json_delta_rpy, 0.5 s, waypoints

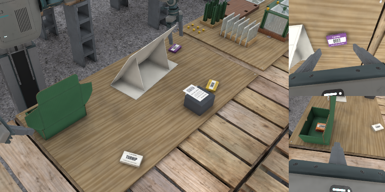R 692 -191 153, -10 70 -71, 99 13 0, 0. L 431 874 88, 20 6 -98, -30 96 0, 118. Base. Camera 1588 -305 1083, -57 46 -68, 61 79 2

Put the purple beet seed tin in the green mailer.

{"right": {"position": {"x": 0.0, "y": 0.0, "z": -0.1}}, "left": {"position": {"x": -5.2, "y": -0.1, "z": -70.9}, "rotation": {"roll": 0.1, "pitch": 0.0, "yaw": 1.4}}, "base": {"forward": -0.1, "left": 0.2, "turn_left": 0.0}}
